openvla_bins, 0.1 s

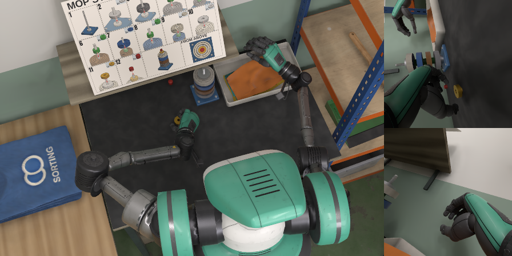R 208 -282 1845, -76 -33 55, -28 -60 -75, 20, tips 15 29 124, 21 64 125, 4 65 125, -12 64 122, -28 67 109. L -45 -32 1851, -52 -21 83, -69 67 -26, 35, tips 15 -13 124, 15 -81 125, 6 -43 74, -10 -40 66, -21 -39 59. Base. Camera 1709, -4 -41 -91

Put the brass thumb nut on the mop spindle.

128 128 128 128 128 128 54 128 128 128 128 128 128 128 128 128 128 128 128 128 128 128 127 129 131 128 128 128 91 128 128 128 128 128 128 128 128 128 128 128 128 128 128 128 128 128 128
